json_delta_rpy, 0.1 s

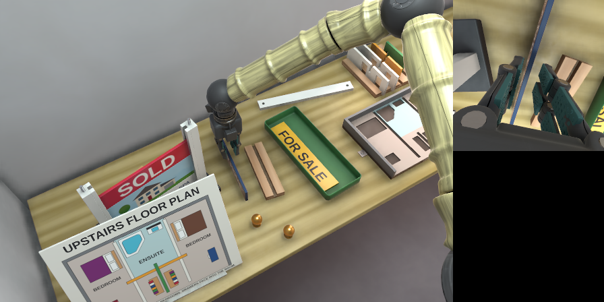R 713 -508 92, 0 0 -100, -68 -73 0, 26. Base. Camera 310 143 1144, 31 -49 -81, -89 -46 -6

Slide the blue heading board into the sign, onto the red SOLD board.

{"arm": {"position": {"x": 0.3, "y": 0.2, "z": -9.7}, "grip": 0.24}}
